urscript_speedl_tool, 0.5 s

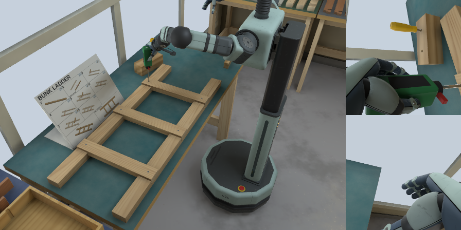R 236 865 2019, -37 89 -28, -61 0 79, 78, tips 12 -6 104, 18 84 105, 3 84 106, -10 85 103. L -136 891 1456, -47 88 -3, 17 6 -98, 36, tips 12 -20 105, 21 -68 106, 3 -68 107, -12 -94 100. Base. Camera 1102, 0 67 74, 100 0 0

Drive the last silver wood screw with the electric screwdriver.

speedl(in_tool([0.000, 0.000, 0.000, 0.00, 0.00, 0.00]), a=5) # right
rq_move(9) # right
set_thumb([0.000, 0.000, 0.000]) # right
set_index([0.000, 0.000, 0.000]) # right
set_middle([0.000, 0.000, 0.000]) # right
set_ring([0.000, 0.000, 0.000]) # right
speedl(in_tool([0.000, 0.000, 0.000, 0.00, 0.00, 0.00]), a=5) # left
rq_move(189) # left
set_thumb([0.000, 0.000, 0.000]) # left
set_index([0.000, 0.000, 0.000]) # left
set_middle([0.000, 0.000, 0.000]) # left
set_ring([0.000, 0.000, 0.000]) # left
set_base([0.000, 0.000, 0.000])
